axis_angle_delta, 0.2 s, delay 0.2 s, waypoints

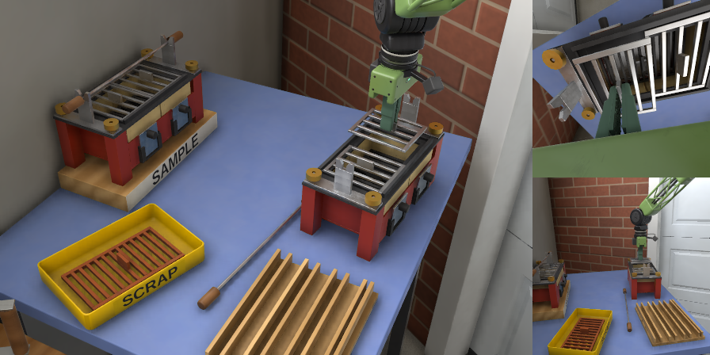R 927 -159 146, 0 0 -100, -57 82 0, 5. Base. Camera 66 416 797, 74 -29 -60, -35 -93 1

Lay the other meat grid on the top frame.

position: -0.3 -0.5 -0.8; rotation: -0.69 0.68 -0.23 0.4; gripper: 0.0
base: 0.0 0.0 0.0
